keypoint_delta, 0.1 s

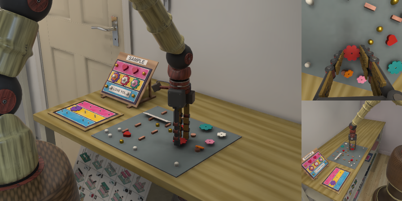R 76 687 1313, 0 100 0, 37 0 93, 43. Base. Camera 716, -1 39 92, 100 3 0

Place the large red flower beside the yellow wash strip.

R498484502501500505498500496 B500500500
